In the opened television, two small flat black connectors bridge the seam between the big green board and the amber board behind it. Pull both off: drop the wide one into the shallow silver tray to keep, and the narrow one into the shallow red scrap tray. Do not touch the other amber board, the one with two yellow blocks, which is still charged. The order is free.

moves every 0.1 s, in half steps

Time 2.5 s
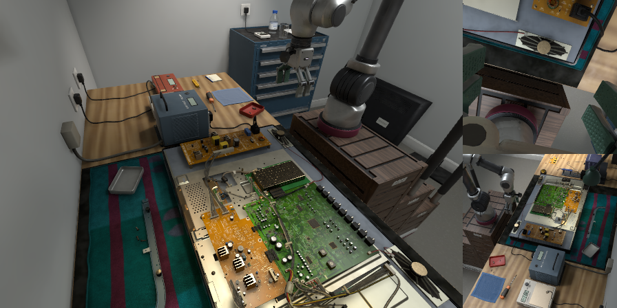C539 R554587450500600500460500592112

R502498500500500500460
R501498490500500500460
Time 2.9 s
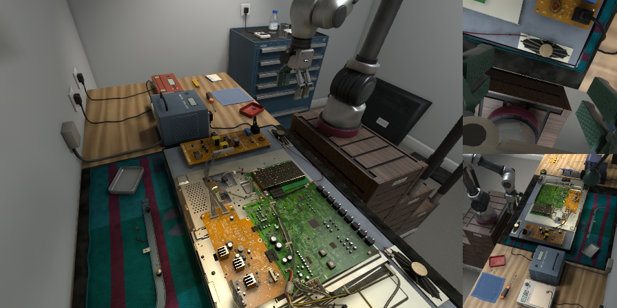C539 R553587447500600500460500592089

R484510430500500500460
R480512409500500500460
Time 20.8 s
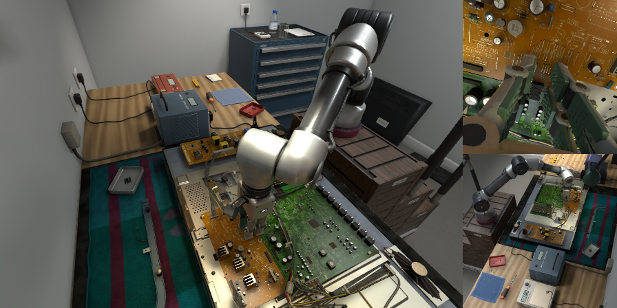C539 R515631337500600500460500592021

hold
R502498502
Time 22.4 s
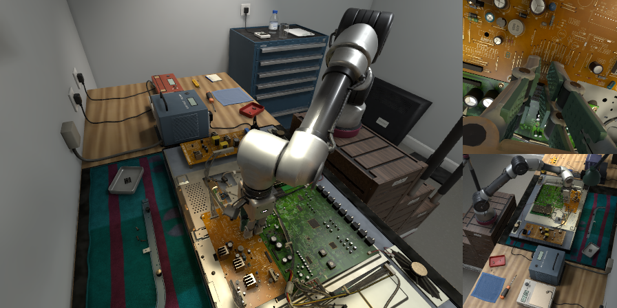C539 R515631337500600500460500592011

hold
hold
R502492500
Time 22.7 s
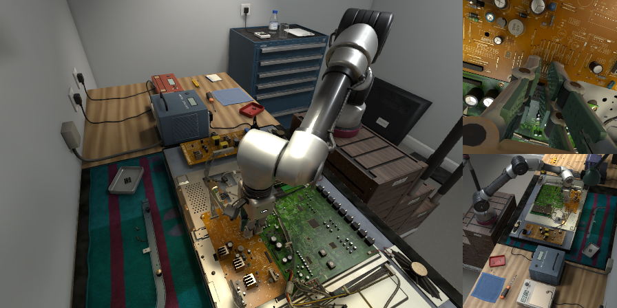C539 R515631337500600500460500592011

R502486500
R502480500
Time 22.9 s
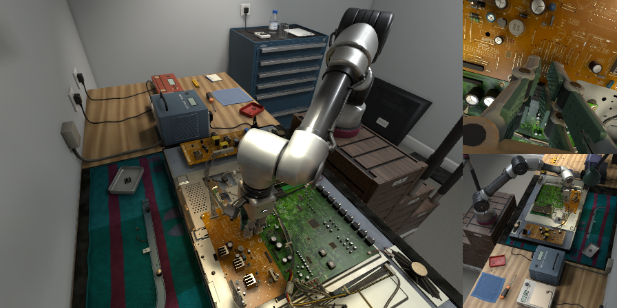C539 R515630337500600500460500592011

R502474502
R500460502
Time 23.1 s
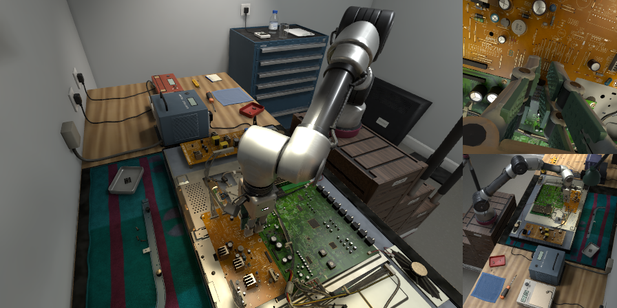C539 R515628337500600500460500592011

R501444506
R509428525
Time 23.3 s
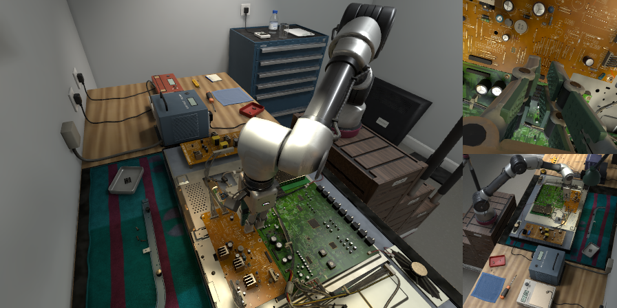C539 R515623337500600500460500592011

R521418549
R532430574
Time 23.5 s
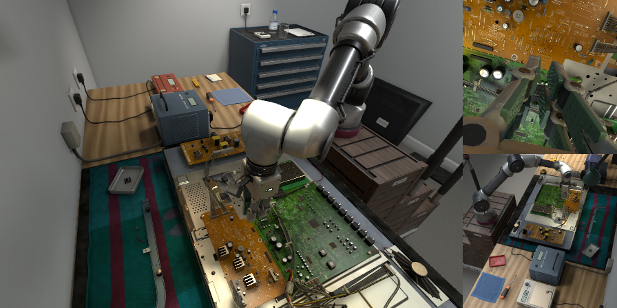C539 R517615342500600499460500592011

R540452591
R543470601
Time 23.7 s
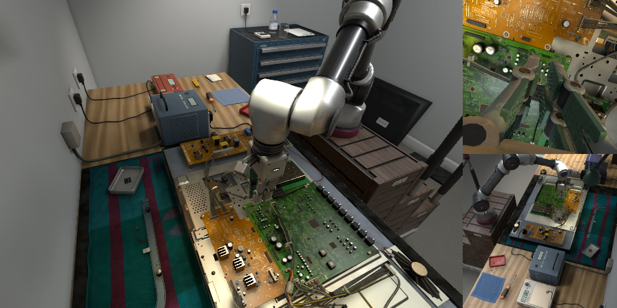C539 R521610351500600499460501592011

R544480606502498500500
R546490608
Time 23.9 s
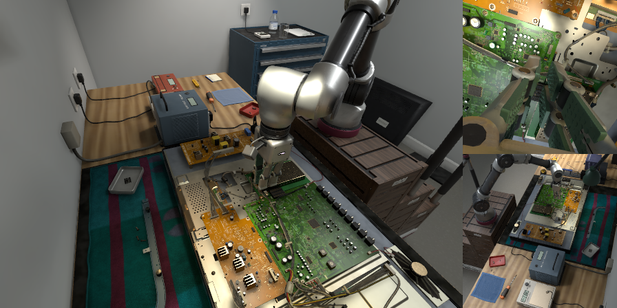C539 R525608361500600499459501591011

R546494608502496498500
R546496608500496498500
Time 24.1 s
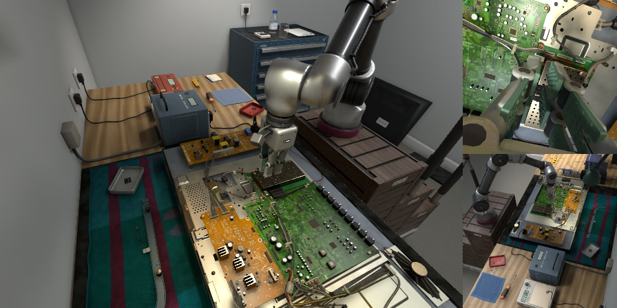C539 R530608372500600499458500591011

R546498608500494500500
R546498608502494500500
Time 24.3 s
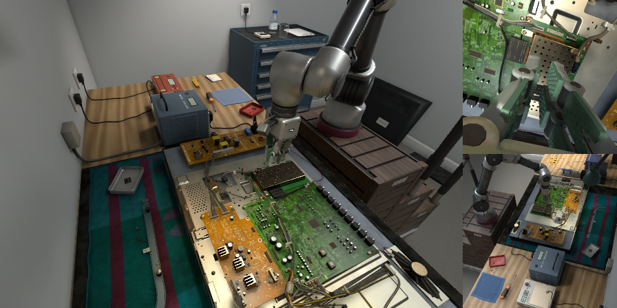C539 R534608383500600499457501590011

R546496606502494500500
R544496606502494500500
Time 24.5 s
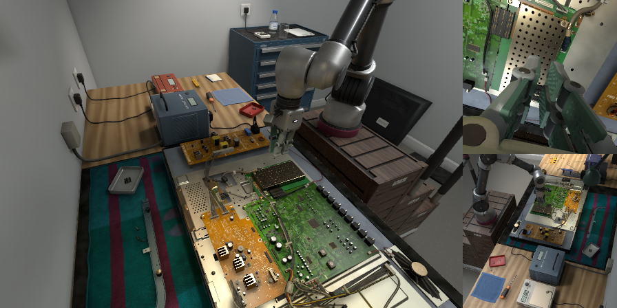C539 R538608394500600499455501589011

R540498607502492500500
R536498609502492498500
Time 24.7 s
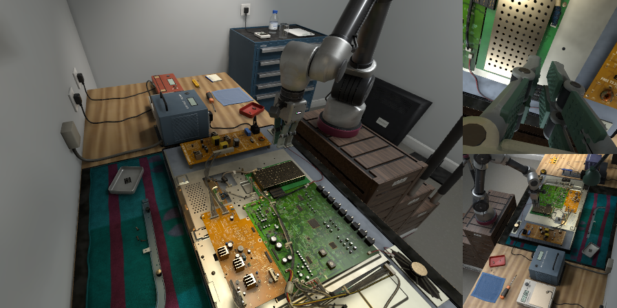C539 R543608405499600499452501588011

R530498610502492498500
R521496613502492500500
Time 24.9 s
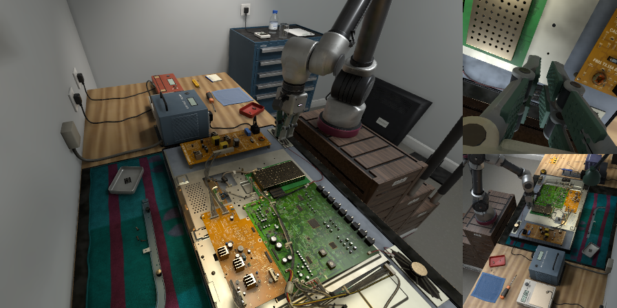C539 R546608416500600499450501587011

R515498612502492500500
R507498614502492500500
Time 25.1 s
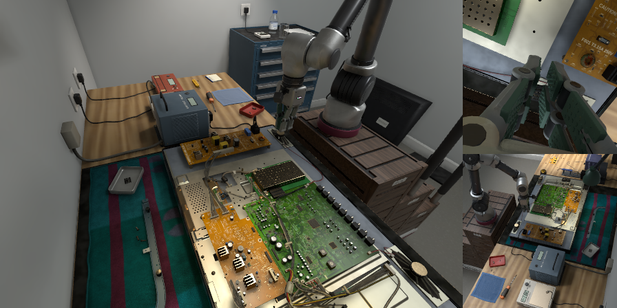C539 R547608428500600499447501585011

R501498613502492500500
R493496614502492500500
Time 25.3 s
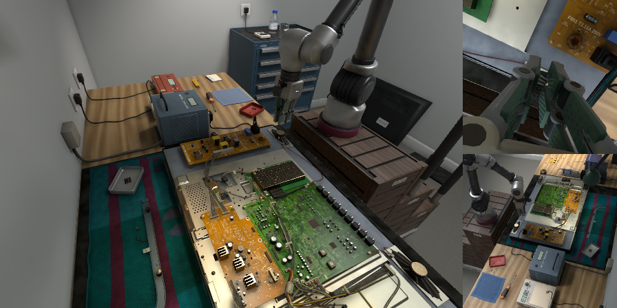C539 R547608439500600498445501584011

R487496613502492500500
R479496612504492500500
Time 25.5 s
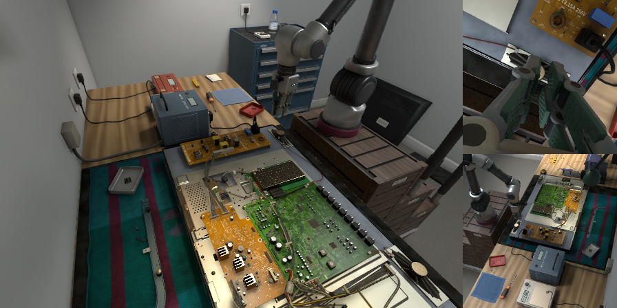C539 R546608451500600498443502582011

R475496610504494500500
R473498610504494500500
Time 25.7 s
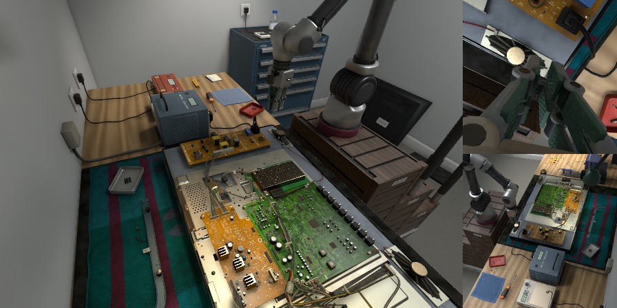C539 R543608462501600498441502581011

R473498612
R473496612504496502500
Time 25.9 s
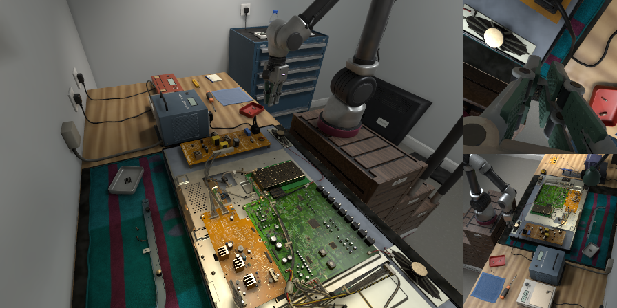C539 R541608473501600499439501580011

R473496612502496500500
R473498612502496500500
